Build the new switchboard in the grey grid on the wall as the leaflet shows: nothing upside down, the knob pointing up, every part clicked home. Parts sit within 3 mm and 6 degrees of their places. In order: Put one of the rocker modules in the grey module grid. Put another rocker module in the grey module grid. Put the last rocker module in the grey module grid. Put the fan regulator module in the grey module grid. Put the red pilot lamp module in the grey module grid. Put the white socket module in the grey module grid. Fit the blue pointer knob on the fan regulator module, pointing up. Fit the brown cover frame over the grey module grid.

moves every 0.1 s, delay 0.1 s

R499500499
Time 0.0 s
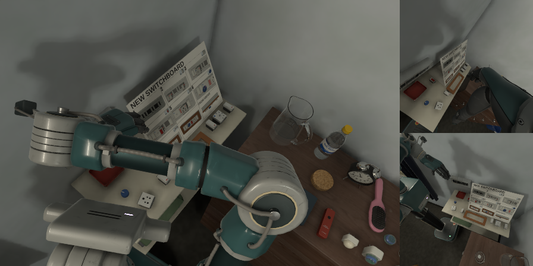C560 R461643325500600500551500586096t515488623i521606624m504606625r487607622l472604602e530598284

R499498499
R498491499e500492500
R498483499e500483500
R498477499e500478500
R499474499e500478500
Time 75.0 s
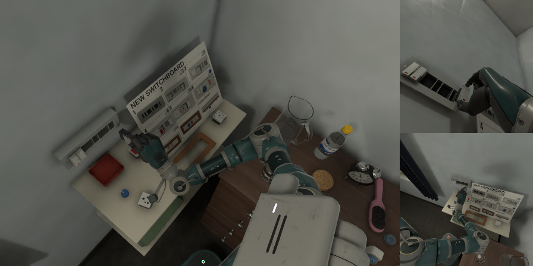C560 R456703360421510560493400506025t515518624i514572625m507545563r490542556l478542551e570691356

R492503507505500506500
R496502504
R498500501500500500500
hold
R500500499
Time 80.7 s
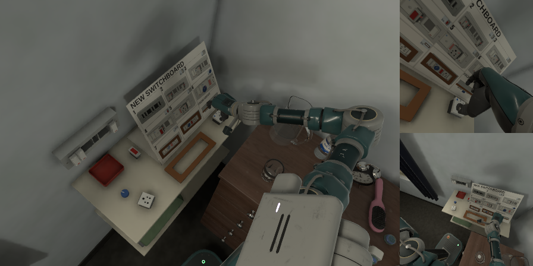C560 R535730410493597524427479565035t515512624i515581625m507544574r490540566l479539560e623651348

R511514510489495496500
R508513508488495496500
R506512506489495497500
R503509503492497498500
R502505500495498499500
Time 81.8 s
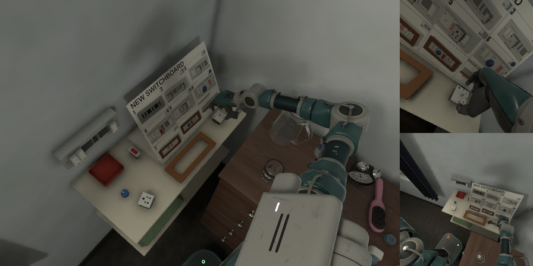C560 R541739416499600500420499560035t515512624i515581625m507544574r490540566l479539560e617653353

R500507496
R500509497499501499500
R500508498
R500506498
R500503497
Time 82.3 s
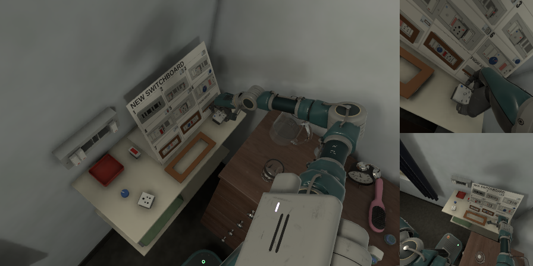C560 R541743415501600499421501561035t515512624i515581625m507544574r490540566l479539560e615655354

hold
R499499498
hold
hold
hold
hold
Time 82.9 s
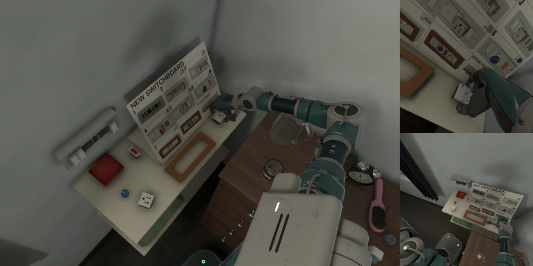C560 R541744415501600499421501561035t515512624i515581625m507544574r490540566l479539560e615655354

R499499498501500501500t500506500i501494500
Rt500511500i501489500
Rt500512500i500488500
Rt500511500
Rt500505499i500494499m500500499r500500499l500500499
Rt501513497i502485497m500500497r500500497l501500497
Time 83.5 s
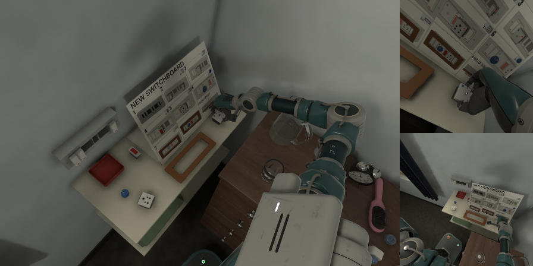C560 R541744415500600500421500561026t515519625i515574626m507544574r490540566l479539560e615655354

Rt501520495i503478494
R499499498m500500497r500500497l501501497
R499495496501500500500t501523494i503477494m500500497r500500497l501501497
R498491492502501500500m500500497
R496485487506502501500m500500497r500500497l500500498
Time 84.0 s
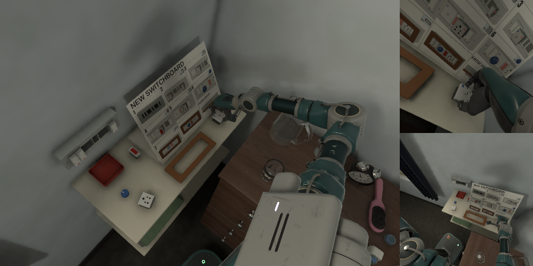C560 R541743415500600501421499561024t515519624i515573625m507544569r490540562l479540555e615655353

R493481482510503503500
R489480478511504503500m500500497r500501497l500500498
R484481477511504503500
R481482478511505504500m500500497r500501498l500501498
R477481476512505505500
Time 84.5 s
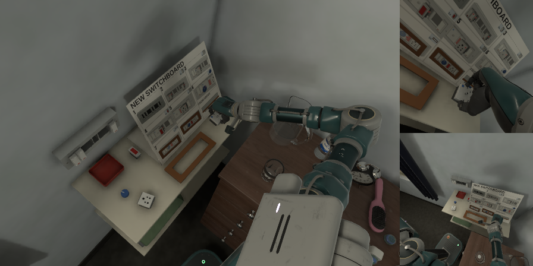C560 R536733406495598518425485565024t515519624i515573625m507544565r490541558l479540552e622651349

R470478470514506506500
R464476467516507507500m500501498r500501499l500501499
R460477466517508509500
R459480467516508510500
R459482468515507510500r499501499e470531516
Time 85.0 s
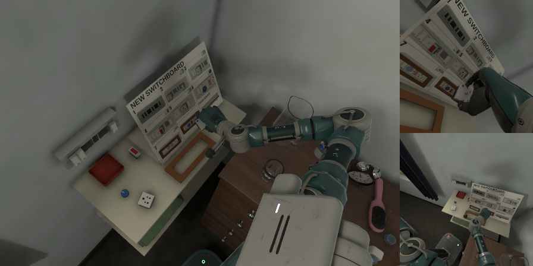C560 R518722390486589544438457566025t515519624i515573625m507545562r490542556l478542551e619656351

R459483468514506511500e465534515
R458484468514505513500e461538512
R458487468513503514500e459540507
R458487469513501514500e458539503
R458488470512499514500e459536499
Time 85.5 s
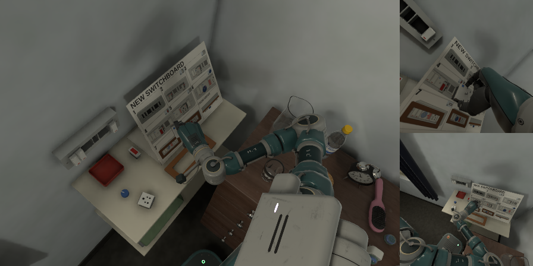C560 R496712374472570565458430557025t515519624i515573625m507545562r490542556l478542551e599675357

R457489471512497515500e460532496
R457490472512495515500e461527495
R457491473511494514500e462523494
R456491473511492513500e463519493
R455492474511490513500e464515493
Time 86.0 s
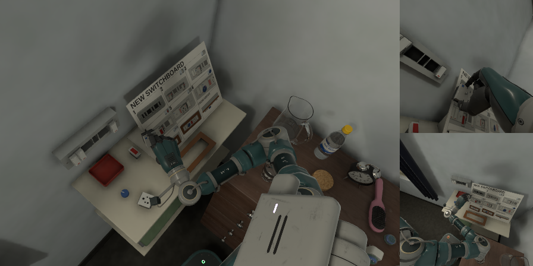C560 R472706360450545574476411538025t515519624i515573625m507545562r490542556l478542551e577692354

R455494475512489512500e464511494
R455496476512489511500e464509493
R457498479512488510500e466505494
R462499483512488510500e469502495
R468502487512489508500
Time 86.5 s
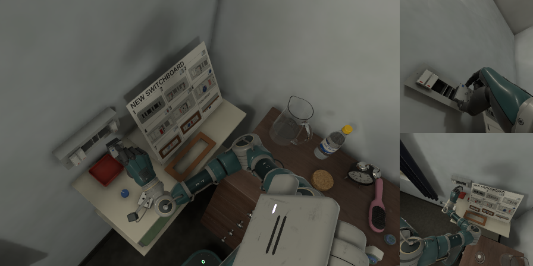C560 R448702347429516569492401515025t515519624i515573625m507545562r490542556l478542551e557698350

R475503491511490507500
R482504494508493505500
R489503497504496502500
R494501498
R497500498
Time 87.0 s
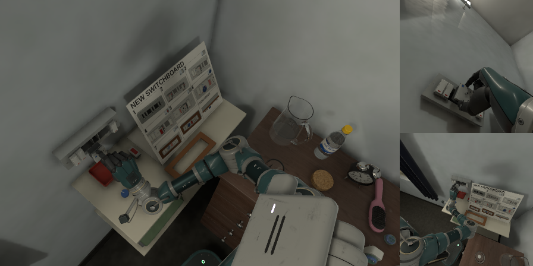C560 R437703344420500560500400500025t515519624i515573625m507545562r490542556l478542551e547699347

R499500498500500500500
hold
R500500499
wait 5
R500499499
hold
hold
hold
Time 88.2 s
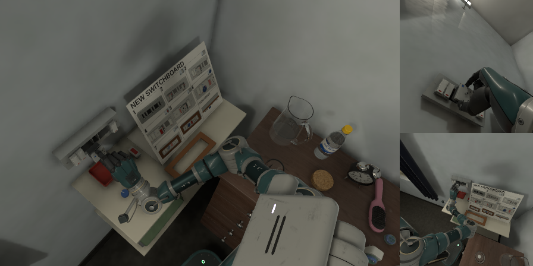C560 R437703344420500560500400500025t515519624i515573625m507545562r490542556l478542551e546699347

R497499499500502501500
R495498500500503501500
R493499501500502500500
R492499503
R492499504
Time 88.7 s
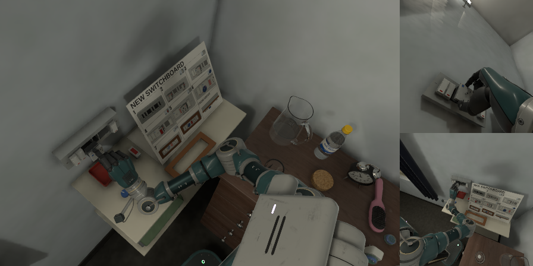C560 R434703345422500562501400500025t515519624i515573625m507545562r490542556l478542551e544699346

R493499505
R494500505
R494500504
R493500507
R492500509
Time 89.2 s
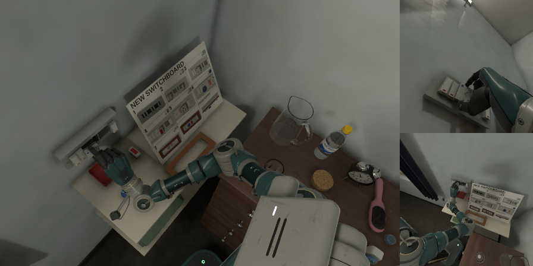C560 R431703346421499562501400500025t515519624i515573625m507545562r490542556l478542551e541699345

R491500510
R488500512
R487500514
R486501516
R486501516
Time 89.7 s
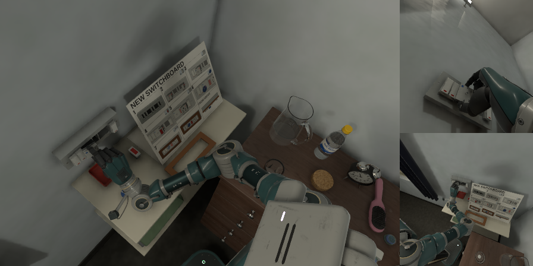C560 R430702347421499562502400500025t514518624i515572625m507545562r490542556l478542551e540699344

Re493494502
R491501512
R496501508
R497501508
hold
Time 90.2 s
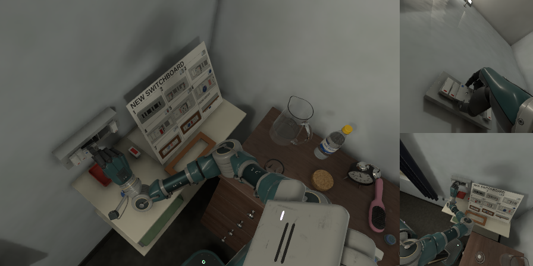C560 R430703346421499562501400500025t514519624i515572625m507545562r490542556l478542551e539698345

hold
R495501508
hold
R497501509
R498502510499502499500
R499502510
R500502510
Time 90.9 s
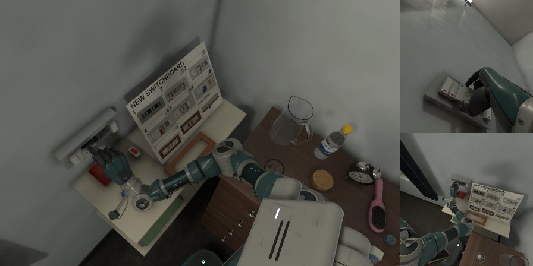C560 R430703347422500562501400501025t515519624i516572625m507545562r490542556l478542551e540698345

R498502511
R496502513
R493502515
R490502517
R487502519
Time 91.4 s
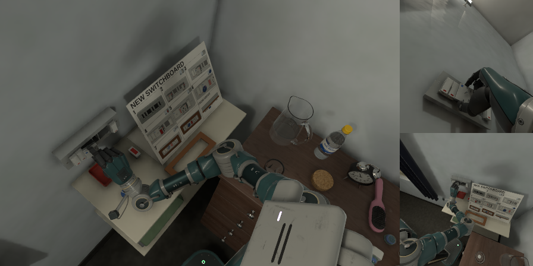C560 R430703347421499562501400500025t516518624i516572625m507545562r490542556l478542551e540698345

R485502521
R483502523
R481503525
hold
hold
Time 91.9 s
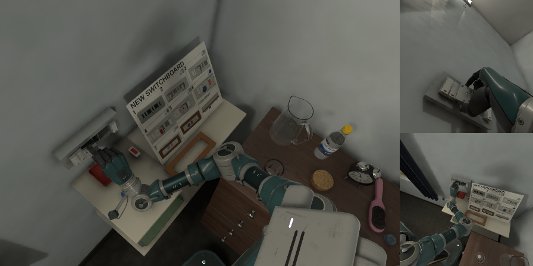C560 R430702347421498562502400500025t515518623i515572624m507545562r490542556l478542551e538699344

R487502521
R491502517
R494503503500500500500 B500500500
hold
hold
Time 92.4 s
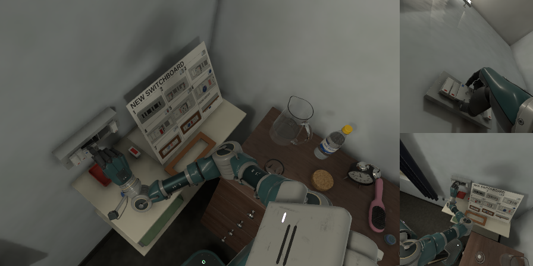C560 R430703346421498562503400500024t514521623i514574625m507545562r490542556l478542551e539699344

R494501506
hold
R497501505
R501501502499500498500
R505501499
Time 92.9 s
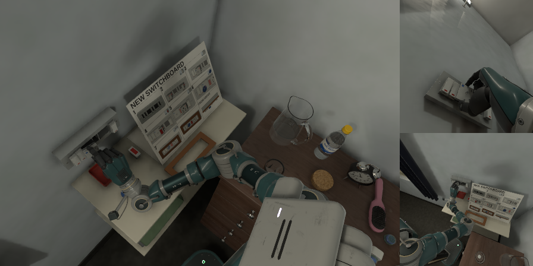C560 R430703346421498562502400500024t514520623i515574625m507545562r490542556l478542551e540699344

R509501496
R512500494500501499500
R513500491
R510499492
R505500495500500499500
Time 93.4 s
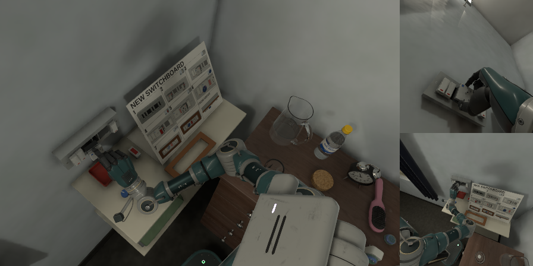C560 R435703345422500562500400501024t514520624i515574625m507545562r490542556l478542551e544700345

hold
hold
hold
hold
R498499499501498501500
R496500500501496502500
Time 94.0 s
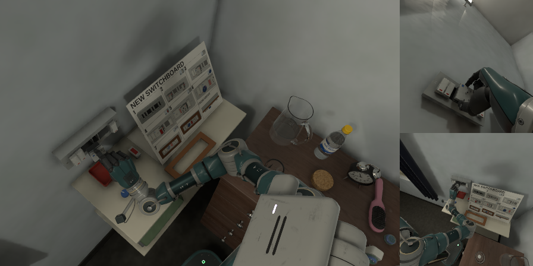C560 R436703344422501562500400501024t514520624i515574625m507545562r490542556l478542551e546700345

R495500501501495503500
R495500501501495503500
R497499500
hold
hold
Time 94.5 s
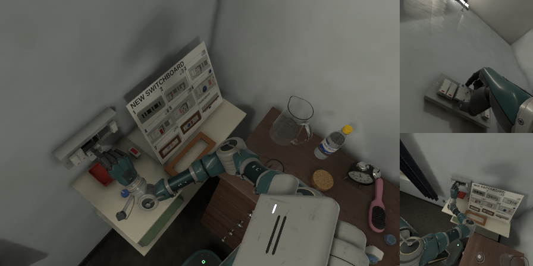C560 R433703345418497556504400500024t514520624i515574625m507545562r490542556l478542551e544699346

hold
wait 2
R499499500
R498498500501501500500
R498498500
R498499500
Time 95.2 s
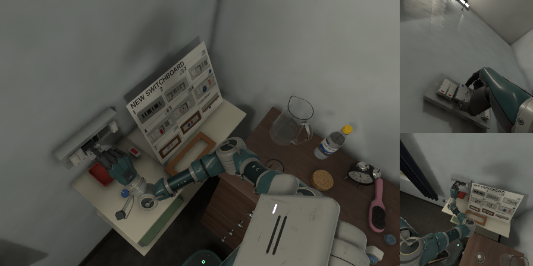C560 R433703345418497557504400499024t514520624i515574625m507545562r490542556l478542551e544699346

R497500501
R497500501
R497500501
R498499501
R498499501
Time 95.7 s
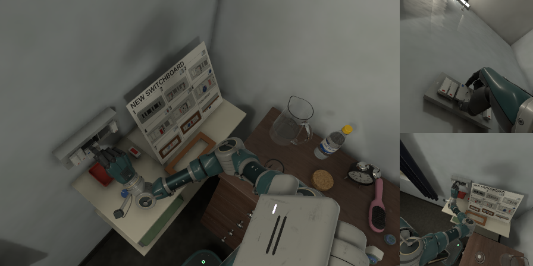C560 R432703346418497557504400499024t514520624i515574625m507545562r490542556l478542551e543699346

R498500502
Re496497501
hold
hold
R500500499
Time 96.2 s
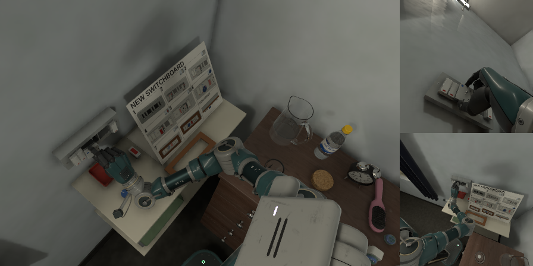C560 R431703347418496557504400499025t515520624i515573625m507545562r490542556l478542551e542698346

R501500500
Rt500522495r500501500
hold
hold
hold
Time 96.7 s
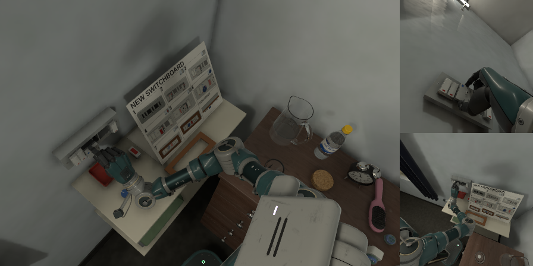C560 R431703347418497557504400499025t514520624i515573625m507545562r490543556l478542551e542698346

hold
R501500497500499501500
R501500497501497502500
R502501498501495501500
R502500499501494500500
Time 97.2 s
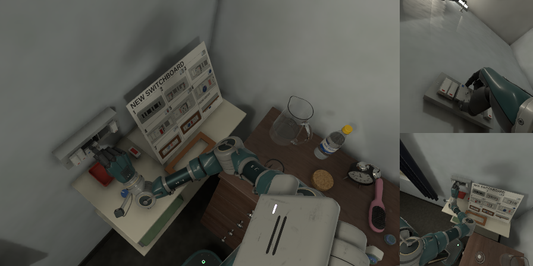C560 R432703347417495555505400499025t514519624i515573625m507545562r490543556l478542551e542698346

R501500500500494500500
R500500500500495500500
R499499500
R498499500
R498500500
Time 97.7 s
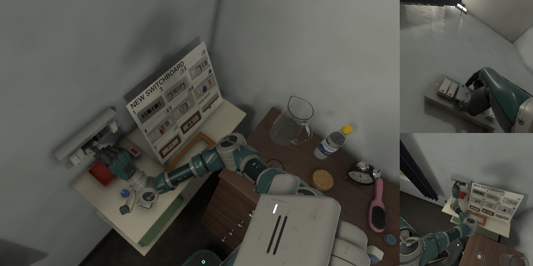C560 R432703347413495548506400499025t514519624i515573625m507545562r490543556l478542551e544696348

R498500500
hold
hold
hold
R497500500500501501500
R495500501500502502500
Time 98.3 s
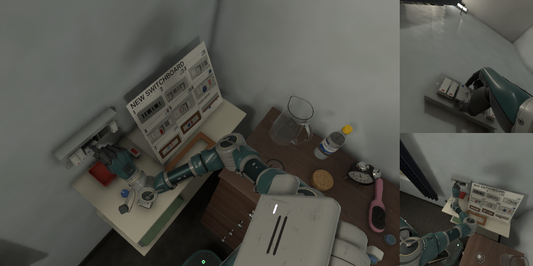C560 R431703348413495548506400499025t514520624i515573625m507545562r490543556l478542551e543696348

R494500502500503501500
R493500502500504501500
R493500503
R492499503500502500500
R492499505
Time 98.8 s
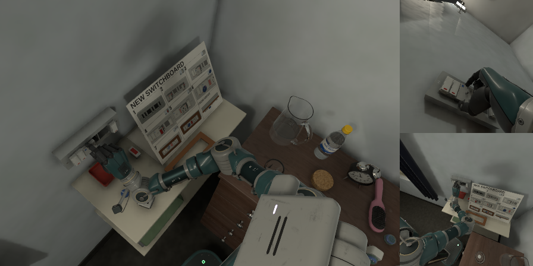C560 R428703349415492552508400499025t513520624i515573625m507545562r490543556l478542551e539697345

R490499507500501500500
R490499507500501500500
R492499507t504522495
R496500503
R501500499
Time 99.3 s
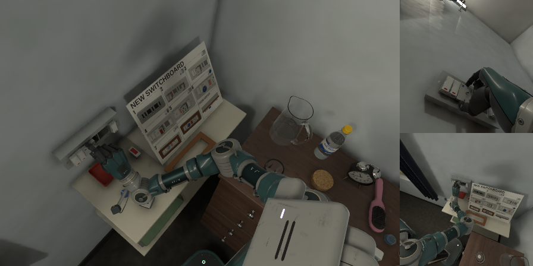C560 R428703349416494554507400500024t513520624i515573625m507545562r490543556l478542551e538698344

R501500498
hold
hold
hold
R496499502
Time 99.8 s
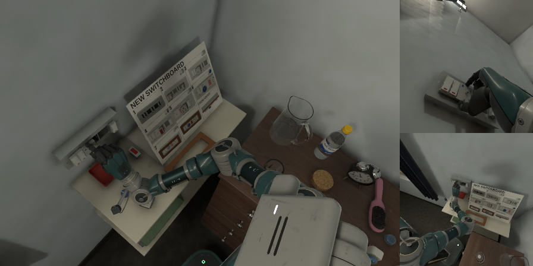C560 R428703349416493554508400499025t514520624i515574625m507545562r490543556l478542551e539698345

R492499505
R489499508
R487499510
R487499510
hold
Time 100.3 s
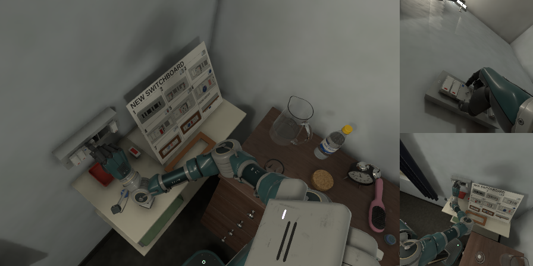C560 R428703349416494553507400500024t513520623i515574625m507545562r490543556l478542551e538698344

hold
R489499509
R495499505
R501499500
R501500499
R500500499
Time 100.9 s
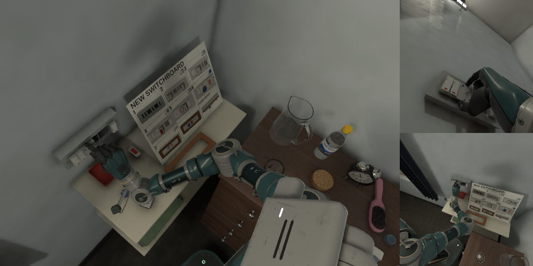C560 R428703349416494554507400500024t513520623i515574625m507545562r490543556l478542551e539698345

hold
R499499499
hold
R501499498
R502499497
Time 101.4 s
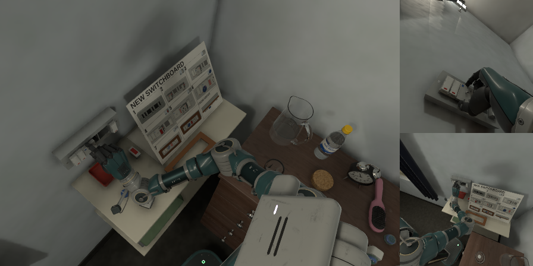C560 R428703349416493554508400499024t514520624i515574625m507545562r490543556l478542551e539698345

R503500496e500498502
R503500495
hold
hold
R501499498
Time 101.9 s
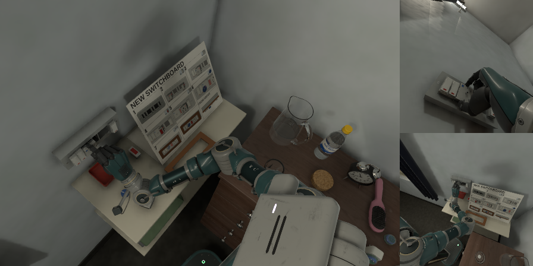C560 R429703348416493554508400499025t514520624i515573625m507545562r490543556l478542551e540698345

hold
hold
R501499498500500497500
R502498497499501494500
R502498497
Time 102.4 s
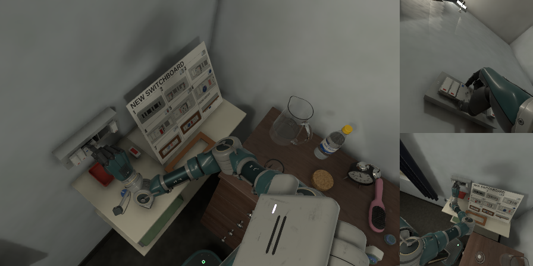C560 R430703348416494554506400499025t514520624i515573625m507545562r490543556l478542551e541697346

hold
R497500500t501523495
R494500503
R492500504
R492499505
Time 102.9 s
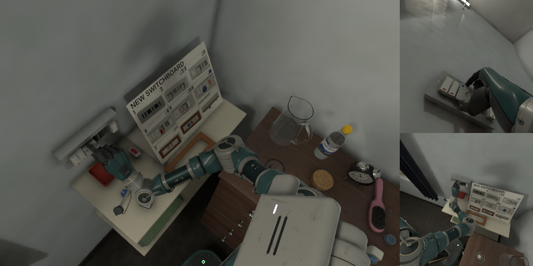C560 R429703349416498554503400500025t514520624i515573625m507545562r490543556l478542551e542697347

R492499505
R490499507
hold
R492500506
R497500502
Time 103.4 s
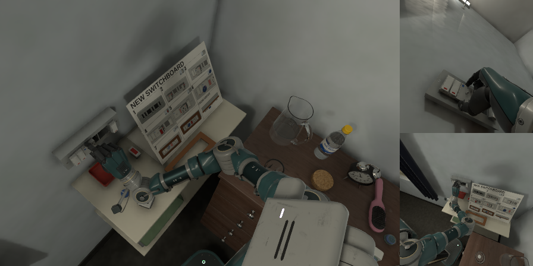C560 R428703350416498554502400500025t514520624i514573625m507545562r490543556l478542551e540697346

R502500498
R503500497
hold
Rt503522495
hold
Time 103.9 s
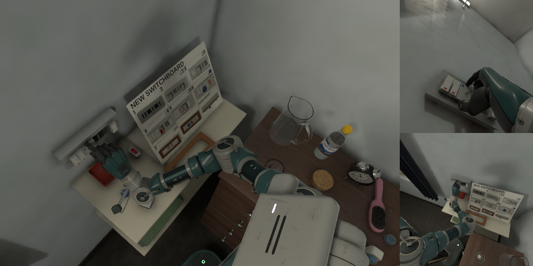C560 R428703349416498554503400500025t514520624i515573625m507545562r490543556l478542551e541697346

Rt502517497i502482496
R502499497t500506499i500494499
R503500495t499500500i500501500
R504500490499500498500t499499500
R506499485498501496500t500498500i500501500
R509499481496503492500t500497500i500501500
R511501479494504487500t501494500i500506500m500499504r500498503l500499503e514500504
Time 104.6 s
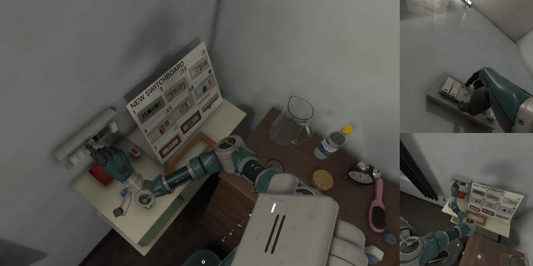C560 R430703346416501555499400501027t513518624i514575625m507545562r490543556l478542551e543698347

R514504480493504484500t501491500i500510500m500499506r500497504
R517507486493504483500m500500507r500498506l501498506
R517511495493504483500m500500506l500499504
R516514503493505483500i501501500m500500506l500500503
R514515510492505483500r500500502l500500502e513493508
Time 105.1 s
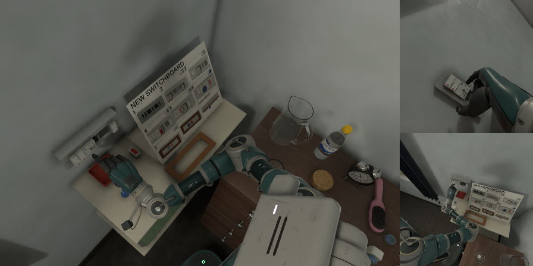C560 R439708339425531559472405514041t514509624i514585625m507544570r490540562l478540556e552698349

R512514513492505483500r500500502
R509513516492505482500r500500502
R509514517492505482500r500500502l501500501
R508513517492504483500r500500502
R508513518492505483500e501487509
